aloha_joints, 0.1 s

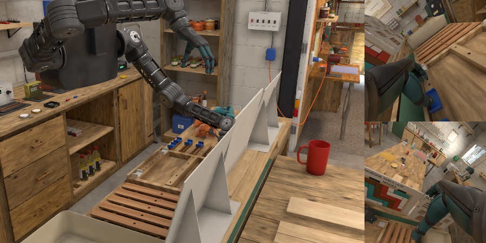R joints 121 17 -100 84 -95 77 -112, 592 9 590, 0 0 -100, 100 0 0, 96, tips 15 -12 123, 21 106 124, 4 106 125, -13 107 122. L joints 31 18 -20 55 69 -73 -84, 577 201 80, 2 -10 -100, -19 98 -10, 50, tips 15 -14 124, 24 -79 125, 6 -79 125, -10 -41 65. Torso joints 603. Base. Camera 1283 -1053 866, -54 76 -35, 81 58 2
[0.540, 0.320, -0.349, 0.955, 1.199, -1.273, -1.469, 0.52, 0.015, -0.014, 0.124, 0.024, -0.079, 0.125, 0.006, -0.079, 0.125, -0.010, -0.041, 0.065, 2.111, 0.293, -1.751, 1.470, -1.653, 1.351, -1.947, 1.00, 0.015, -0.012, 0.123, 0.021, 0.106, 0.124, 0.004, 0.106, 0.125, -0.013, 0.107, 0.122, 0.603, 0.000, 0.000, 0.000]

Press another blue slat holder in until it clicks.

[0.548, 0.305, -0.349, 0.902, 1.202, -1.254, -1.509, 0.51, 0.015, -0.014, 0.124, 0.024, -0.079, 0.125, 0.006, -0.079, 0.125, -0.010, -0.041, 0.065, 2.111, 0.293, -1.751, 1.469, -1.653, 1.351, -1.947, 1.00, 0.015, -0.012, 0.123, 0.021, 0.106, 0.124, 0.004, 0.106, 0.125, -0.013, 0.107, 0.122, 0.603, 0.000, 0.000, 0.000]
